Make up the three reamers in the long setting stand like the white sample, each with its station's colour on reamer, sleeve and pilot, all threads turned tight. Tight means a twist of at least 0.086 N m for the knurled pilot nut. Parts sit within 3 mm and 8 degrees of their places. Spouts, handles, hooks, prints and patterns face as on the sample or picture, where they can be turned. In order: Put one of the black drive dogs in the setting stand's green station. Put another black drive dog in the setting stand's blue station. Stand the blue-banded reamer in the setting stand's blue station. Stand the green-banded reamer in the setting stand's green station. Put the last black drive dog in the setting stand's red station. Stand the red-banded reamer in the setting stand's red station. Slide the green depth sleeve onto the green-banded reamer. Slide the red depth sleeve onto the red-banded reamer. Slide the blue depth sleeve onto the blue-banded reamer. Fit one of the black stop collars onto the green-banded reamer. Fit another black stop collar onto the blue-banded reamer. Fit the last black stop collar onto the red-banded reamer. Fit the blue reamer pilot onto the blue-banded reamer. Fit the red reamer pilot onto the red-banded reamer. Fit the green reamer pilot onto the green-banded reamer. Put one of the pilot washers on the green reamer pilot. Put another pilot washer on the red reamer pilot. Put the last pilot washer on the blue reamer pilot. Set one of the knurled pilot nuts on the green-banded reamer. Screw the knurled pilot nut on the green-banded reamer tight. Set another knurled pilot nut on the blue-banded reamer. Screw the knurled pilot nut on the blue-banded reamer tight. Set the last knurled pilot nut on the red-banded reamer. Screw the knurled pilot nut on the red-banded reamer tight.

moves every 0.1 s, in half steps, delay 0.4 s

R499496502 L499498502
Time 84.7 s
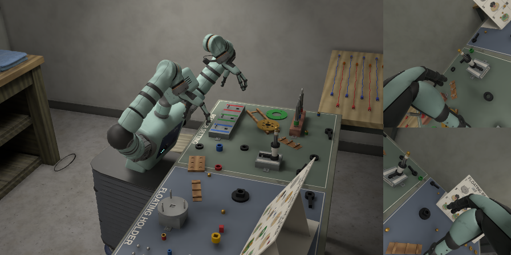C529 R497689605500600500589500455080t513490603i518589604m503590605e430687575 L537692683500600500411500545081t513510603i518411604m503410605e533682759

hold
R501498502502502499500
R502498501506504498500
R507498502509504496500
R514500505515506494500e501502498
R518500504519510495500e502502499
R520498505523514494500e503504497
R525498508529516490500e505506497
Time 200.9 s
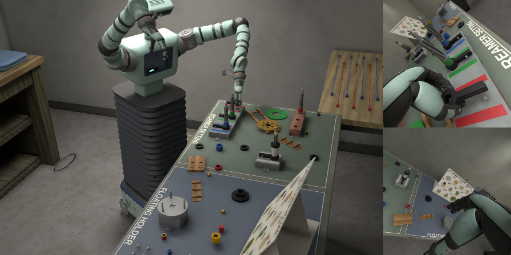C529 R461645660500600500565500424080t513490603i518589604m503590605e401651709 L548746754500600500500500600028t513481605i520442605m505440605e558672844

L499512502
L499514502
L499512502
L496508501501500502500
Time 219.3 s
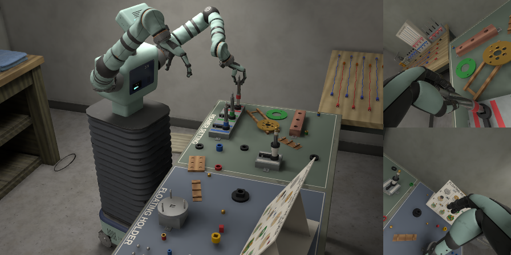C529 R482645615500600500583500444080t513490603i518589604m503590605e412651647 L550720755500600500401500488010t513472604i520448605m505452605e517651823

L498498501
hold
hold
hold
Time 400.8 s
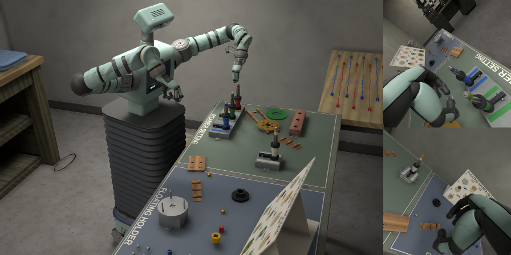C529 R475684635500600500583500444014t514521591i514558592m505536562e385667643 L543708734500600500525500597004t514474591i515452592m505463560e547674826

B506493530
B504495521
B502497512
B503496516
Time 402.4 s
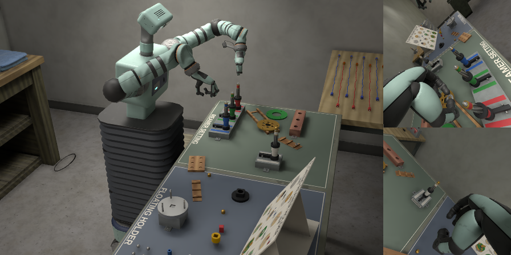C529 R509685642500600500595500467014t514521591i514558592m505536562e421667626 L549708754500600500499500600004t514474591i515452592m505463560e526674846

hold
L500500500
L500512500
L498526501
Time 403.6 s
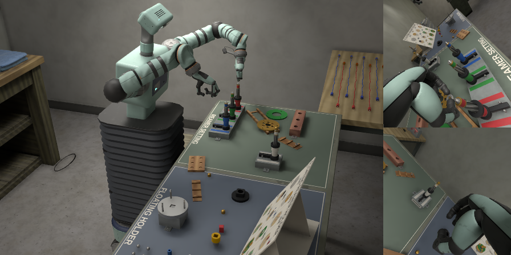C529 R509685642500600500594500467014t514521591i514558592m505536562e421667626 L549716754500600500499500600004t514474591i515452592m505463560e527678846

L498514499
L498512501
L498512501
L498512501
L497506503
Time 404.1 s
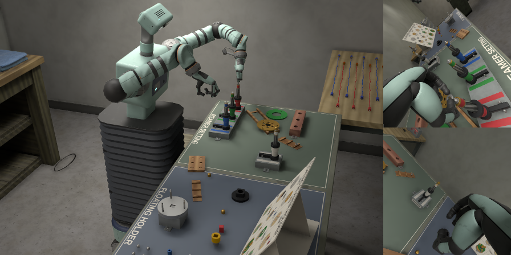C529 R508685642500600500594500467014t514521591i514558592m505536562e421667626 L549718754500600500499500600004t514474591i515452592m505463560e527679846

L497500503
L498498501
hold
hold
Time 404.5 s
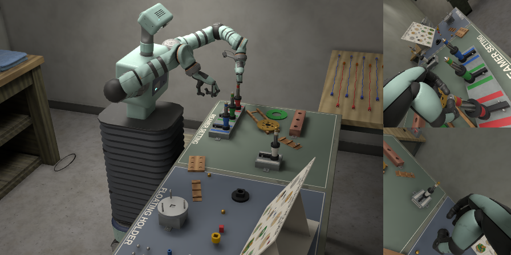C529 R509685642500600500594500467014t514521591i514558592m505536562e421667626 L549721753500600500499500600004t514474591i515452592m505463560e528680846

Li500501500
Lt500499500
Lt500501500i500499500
Lt500502500i500498500
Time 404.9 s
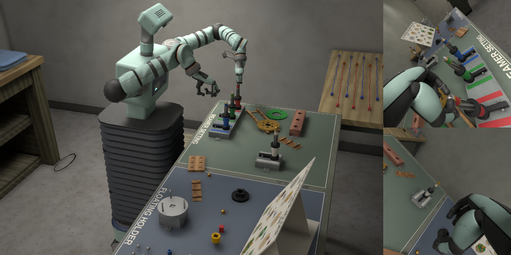C529 R508685642500600500594500467014t514521591i514558592m505536562e421667626 L549721753500600500499500600004t514474591i515452592m505463560e528680846

Lt500503500i500497500
Lt500506500i499492500m500500501
Lt500504500i499492500
Lt500502500m500500501
Lm500500501
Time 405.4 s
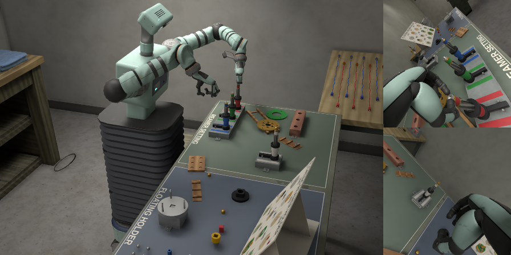C529 R508685642500600500594500467014t514521591i514558592m505536562e421667626 L549721753500600500499500600005t514475591i515451592m505463560e528680846

Lm500500501
L499494502m500500501
L499476502
L498458501
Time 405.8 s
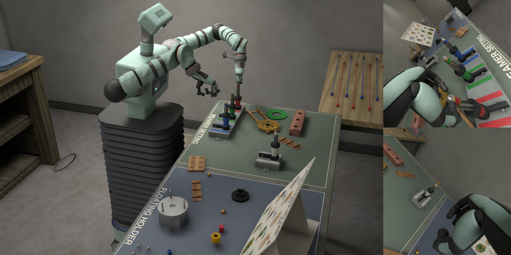C529 R508685642500600500594500467014t514521591i514558592m505536562e421667626 L549721753500600500499500600014t514479591i514443592m505463561e528680846

L498452501
L496454501
L499470502
L499488502
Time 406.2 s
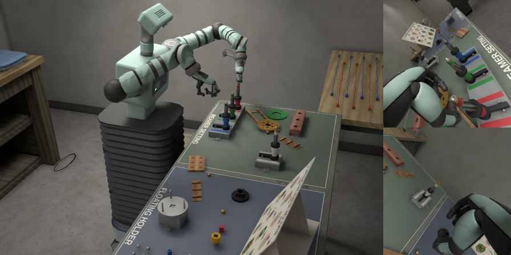C529 R509685642500600500594500467014t514521591i514558592m505536562e421667626 L549717754500600500499500600014t514479591i514442592m505463562e527678846

hold
hold
B500500499
B503498492
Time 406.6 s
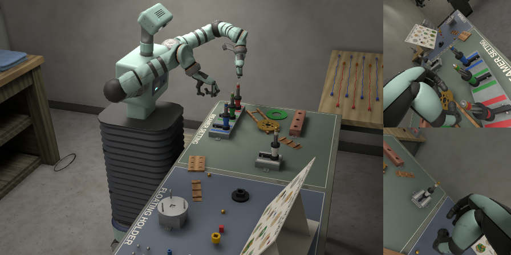C529 R508685642500600500594500467014t514521591i514558592m505536562e421667626 L549711754500600500499500600014t514479591i514442592m505463562e527676845

B507494480
B511490465
B515487452
L498498492502500499500 B518484442
B521481434
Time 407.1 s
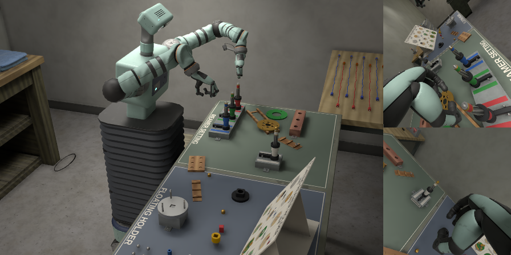C529 R506684639500600500593500464014t514521591i514558592m505536562e418667625 L549711750500600499502501600014t514479591i514442592m505463562e531676841

B522480429
B522479428
B522480430
B521481434
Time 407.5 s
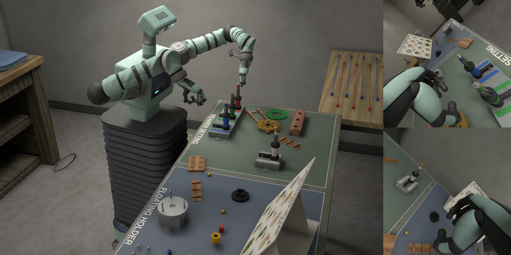C529 R490685618500600500586500449014t514521591i514558592m505536562e400667619 L551711719500600500519500598014t514479591i514442592m505463562e548676813

B518484443
B514487454
B510491466
B506495480
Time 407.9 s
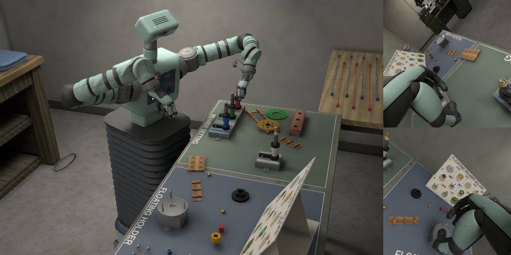C529 R464685596500600500573500432014t514521591i514558592m505536562e377667617 L545711682500600500539500592014t514479591i514442592m505463562e562676775

hold
hold
hold
L500498500
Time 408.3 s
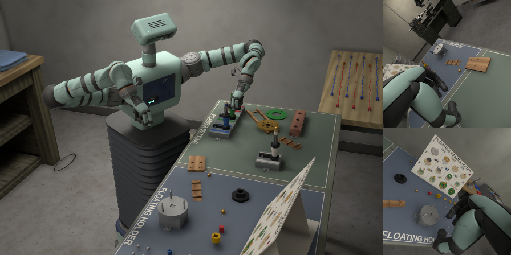C529 R449685587500600500566500425014t514521591i514558592m505536562e366667618 L540711664500600500548499587014t514479591i514442592m505463562e566676757

hold
hold
hold
hold
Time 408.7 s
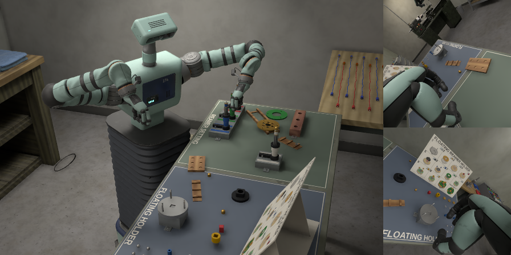C529 R449684588500600500565500424014t514521591i514558592m505536562e365667618 L540711665500600500549500587014t514479591i514442592m505463562e567676755

L505500505500494500500
L512504505500486500500
L519508503500476500500
L526512504500468500500
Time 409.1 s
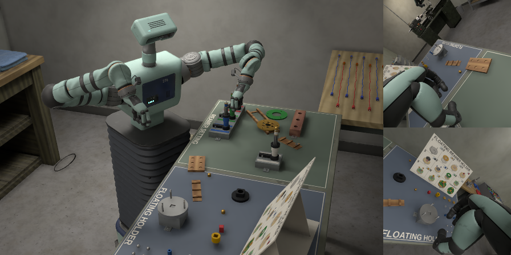C529 R449685588500600500566500424014t514521591i514558592m505536562e365667618 L540711664500600500549500587014t514479591i514442592m505463562e567676755

L531514506500464500500
L531514506500464500500
L531514506499464498500
L530514504499462498500
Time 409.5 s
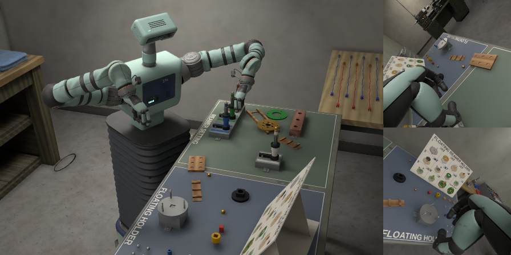C529 R449685588500600500566500424014t514521591i514558592m505536562e365667618 L543713664500600500536500593014t514479591i514442592m505463562e566676756

L530514504500462500500
L533514506500464500500
L533514506500464500500
L530514504499464498500
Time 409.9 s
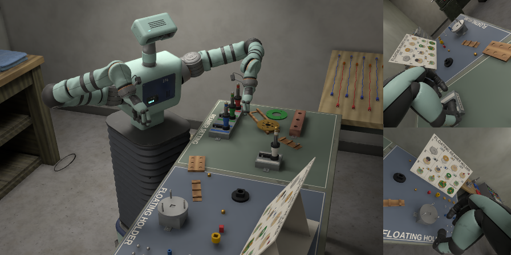C529 R449685588500600500566500424014t514521591i514558592m505536562e365667618 L551717665500600500506500600014t514479591i514442592m505463562e566675761

L530514504499464498500
L528514505500464500500
L531514506500462500500
L531514506499462498500
